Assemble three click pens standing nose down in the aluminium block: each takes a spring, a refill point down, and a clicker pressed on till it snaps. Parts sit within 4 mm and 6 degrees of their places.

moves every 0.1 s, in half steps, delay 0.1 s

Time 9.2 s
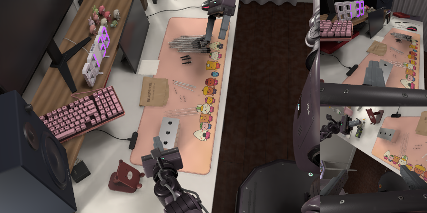C555 R510697445474556421459567562110e602677494 L461721372479534591597500523000e522675251

R444524420489460535500e408558500
R445526411491458536500e400546494
R448528404495458536500e394532488
R454528398502456535500e390514477
R461528392507456535500e389500470
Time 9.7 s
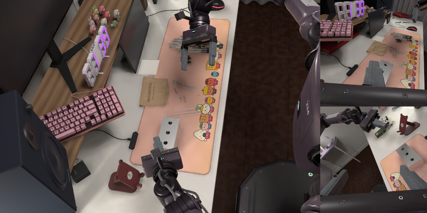C555 R494705420494545411419549531110e574688492 L461721372479534591597500523000e522675251

R468532391511456535500e393488463
R474536397515454537500e397472456
R480536407518454536500e402462450
R486540418523456534500e412454444
R488542431526456533500e419444438
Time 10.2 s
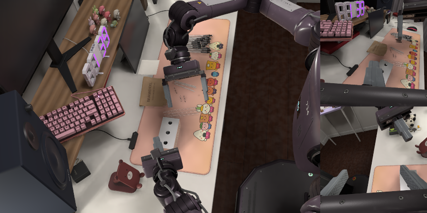C555 R487717391516562423401514490110e546679479 L461722372479534592597500523000e522675251

R489542447527456534500e432434436
R488542462530458533500e442436437
R486540479531462532500e453438433
R480536494532462530500e462438433
R477528506531464527500e469440433
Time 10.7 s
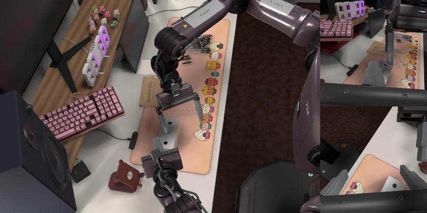C555 R482727384520584450411494456110e532662461 L461722372479534592597500523000e522675251

R474520516532468525500e477442434
R472514524532470525500e485446438
R472508528529472522500e490454441
R470500532528476519500e494460445
R471494530525480517500e496464451
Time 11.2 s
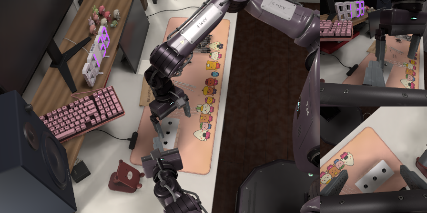C555 R472730391509598484430494429110e528647446 L461722372479534592597500523000e522675251

R474492529522484514500e500470457
R479492528519486512500e499478463
R484490523515488510500e499482470
R487490516512492508500
R493494510507496504500
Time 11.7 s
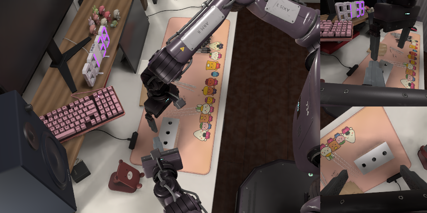C555 R467728396501600498439499421110e529640437 L461721372479534592597500523000e522675251

R499498506504498502500
hold
R504498502
hold
hold
hold
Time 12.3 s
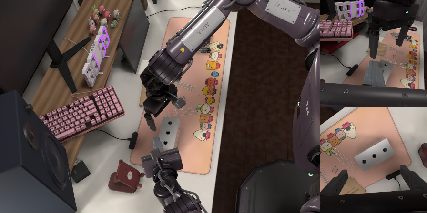C555 R466728397500600500440500420110e529640437 L461722372479534592597500523000e522675251

hold
R505498503
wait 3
R510514516500486500460 L503510495
R518534536500470500460 L502518487
R524552557500456500460 L502512492
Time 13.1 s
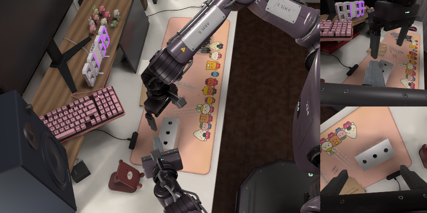C555 R468731399500600500446500416110e530641440 L461723371479534592597500523000e522675250

R529564571500444500500 L503502499
R530568574499440502500e509528556
R528562568499444502460e507542560
R524548555500456500460e507536544
R517534538500470500460e504526527
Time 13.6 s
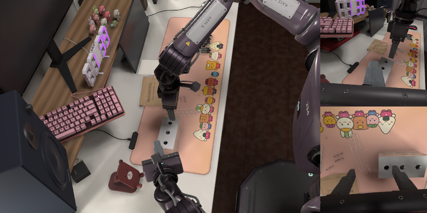C555 R475748417500600500494500400070e533648456 L461724370479534592597500523000e523676250

R509516518500484500460e500518513
R504502505500494500468e497506501
hold
hold
hold
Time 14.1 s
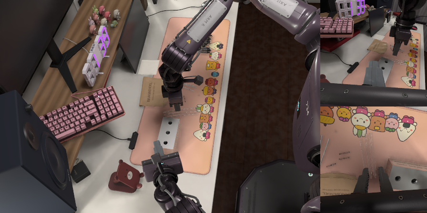C555 R476751421500600500506500400019e534649458 L461724370479534592597500523000e523676250

hold
R521508502
R544516502
R563526503
R576534505e523524543
R576544505e520538544
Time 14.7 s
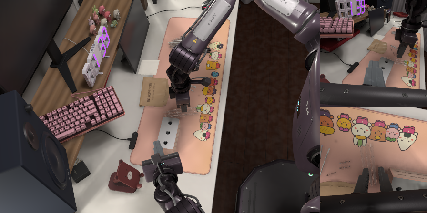C555 R489757421500600500505500400019e538652465 L461724370479534592597500523000e523676250

R566546502
R546544501
R526538502
R511522501
R502508501
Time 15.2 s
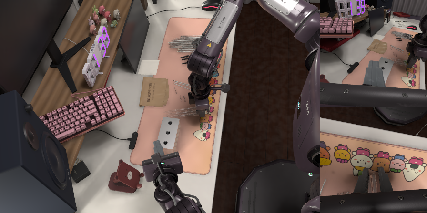C555 R499768422500600500505500400019e540659470 L461724370479534592597500523000e523676250

R491500500
R485498499
R480498499
R482500500
R491502500
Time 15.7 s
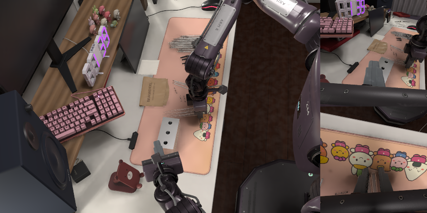C555 R495768422500600500505500400019e538659468 L461724370479534592597500523000e523676250

R497504501
hold
R502504501
R502504501500500500489
hold
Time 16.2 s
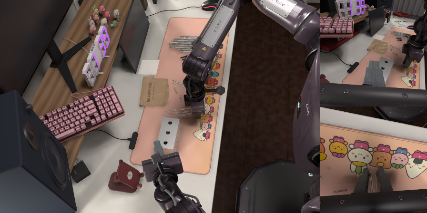C555 R495769422500600500505500400020e537660468 L461724370479534592597500523000e523676250

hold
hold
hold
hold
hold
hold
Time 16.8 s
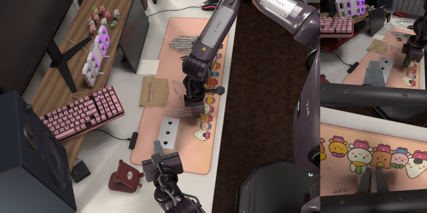C555 R495769422500600500505500400010e537660468 L461724370479534592597500523000e523676250

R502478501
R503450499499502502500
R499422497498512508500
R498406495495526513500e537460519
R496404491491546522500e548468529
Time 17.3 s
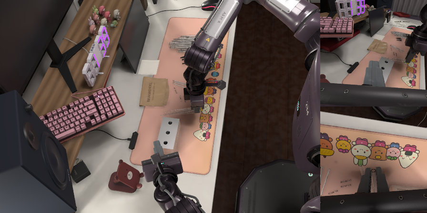C555 R494753421494600498495498400010e544653472 L461724370479534592597500523000e523676250

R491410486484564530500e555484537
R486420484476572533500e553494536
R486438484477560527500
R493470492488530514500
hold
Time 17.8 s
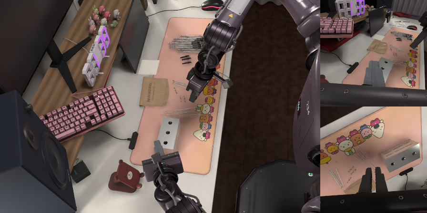C555 R491735417468594493449476417007e556650480 L461724370479534592597500523000e523676250

hold
R494510504505490494513
R484522505509478487500
R473536509512468481500
R465544511515460476500
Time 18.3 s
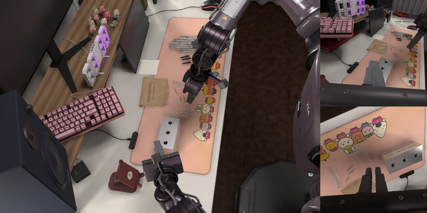C555 R486741419480598495464488407020e549650475 L461724370479534592597500523000e523676250

R465548511514458473500
R468544510510460476500
R476532508507468481500
R484522505505478487500
R493510505503490495500
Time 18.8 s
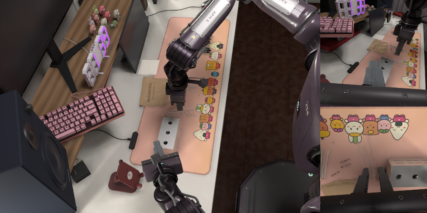C555 R478751421500600500492500400020e535652461 L461724370479534592597500523000e523676250

R500502504
hold
hold
R519508498500498500500
R538518499
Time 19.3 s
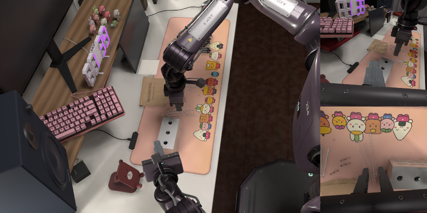C555 R479752421500600500493500400020e535653462 L461724370479534592597500523000e523676250

R555530499500498500500e512506520
R564538497500498500500
R564546497500498500500
R556550500500496500500
R536544500
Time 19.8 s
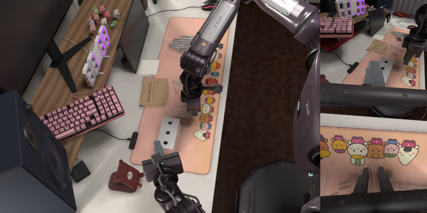C555 R495764420500600500495500400020e538657468 L461724370479534592597500523000e523676250

R519534498
R509522500
hold
R502500501
R502500501500500500489
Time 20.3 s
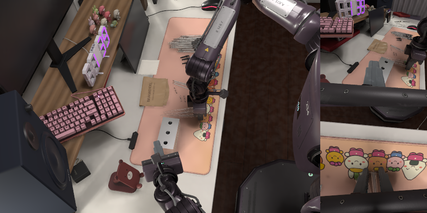C555 R497769420500600500496500400020e538660468 L461724370479534592597500523000e523676250

hold
hold
hold
hold
R502500501500500500497
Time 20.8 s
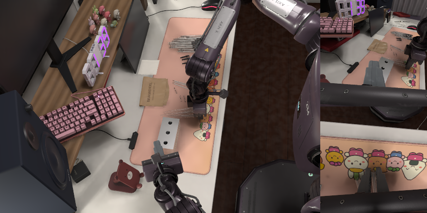C555 R497769420500600500496500400010e538660468 L461724370479534592597500523000e523676250

hold
hold
hold
hold
R502474501
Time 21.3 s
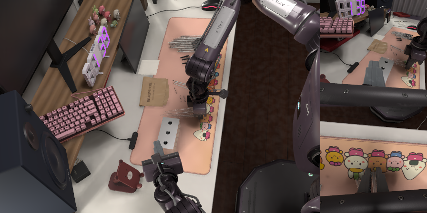C555 R497769420500600500496500400010e538660468 L461724370479534592597500523000e523676250

R502444501499502502500
R499416497495516509500e532460516
R495400493494534517500
R492400489489554526500
R488408485481568533500
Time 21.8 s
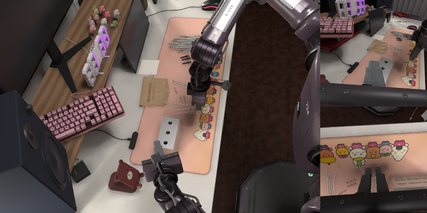C555 R496746418487599497471493404009e548651475 L461724370479534592597500523000e523676250

R481416481473574536500
R478426477468572535500e544498527
R473434473462570535500e535502520
R471442469457568532500e521510515
R468452466450566531500e510516512
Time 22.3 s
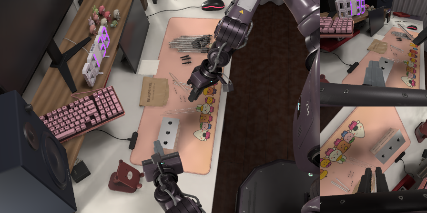C555 R488725410446583487426446459009e560651482 L461724370479534592597500523000e523676250

R465460462447562529500e498518508
R464466461441558528500e490520502
R462472460436554528500e486526502
R462480460433548526500e481538502
R463484458431542525500e479548502
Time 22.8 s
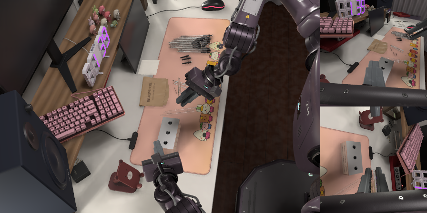C555 R478718400421558481439427529009e557658483 L461724370479534592597500523000e523676250

R467488463434534524500e484554505
R470492467437528522500e492568507
R476496472441522519500e490570506
R480498478449516516500
R482500482454512515500
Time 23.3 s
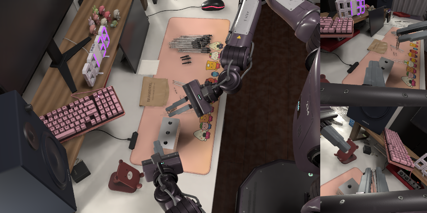C555 R469716391407528478467454582009e553673484 L461724370479534592597500523000e523676250

R482500482456510516500
R482502482451508517500e462568469
R484504483443506518500e467596467
R486508488449506516500e472584463
R488512487463504515500e475558465
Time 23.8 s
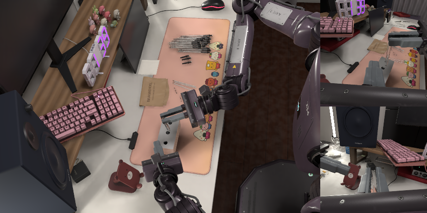C555 R464718387403507477477491597009e544691476 L461724370479534592597500523000e523676250

R492512489479502510500
R498506495491500504500
hold
hold
hold
R502508501
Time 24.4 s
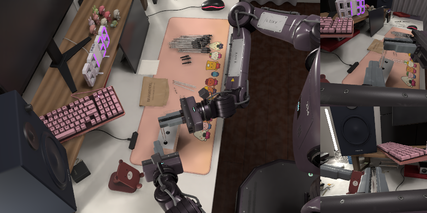C555 R463720385403500478478500597009e542696472 L461724370479534592597500523000e523676250

R502518501
R502522501
R502524501
R504530502
R504536502e497516489
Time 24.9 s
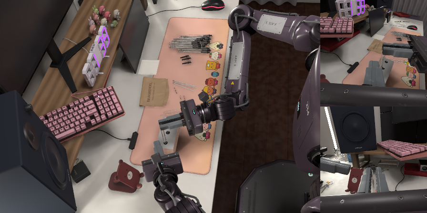C555 R463726385403500477477500597009e542700471 L461724370479534592597500523000e523676250

R502538501e496516487
R503532499e497516489
R504520500
hold
hold
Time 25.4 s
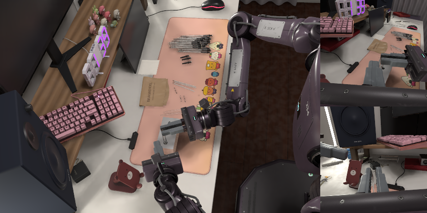C555 R463733385403500477477500597010e541703469 L461724370479534592597500523000e523676250

hold
R502500501500500500512
hold
hold
hold
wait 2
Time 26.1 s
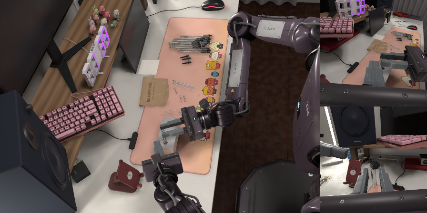C555 R463734385403500477477500597021e541703469 L461724370479534592597500523000e523676250

R505496503503500499500
R515496506513500497500
R525494508523498494500
R527494509544496489500e507452526
R523494507562494485500
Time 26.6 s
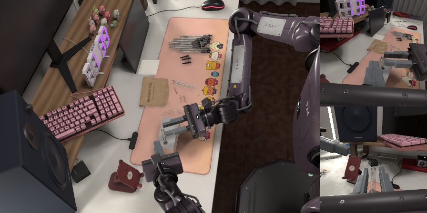C555 R467732387404513477475476594021e543697473 L461724370479534592597500523000e523676250

R518492509563490483500
R514492512556488484500
R514492512553486484500
R513496514550484485500e531462527
R511496517546484485500e521472515
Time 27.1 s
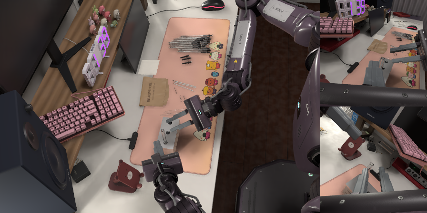C555 R471731390410538479458437566021e550682482 L461724370479534592597500523000e523676250

R511498517546482485500e510480507
R511498522551476484500e495460497
R510500530557468480500e486446493
R510500537564462476500e486442488
R511500544567458474500
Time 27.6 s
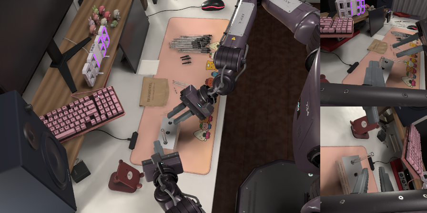C555 R473730396422560481437425519021e550671482 L461724370479534592597500523000e523676250

R509502548564452472500
R508508551559446472500
R507510553555440472500
R506514555551438470500
R504518554547436470500e483470480
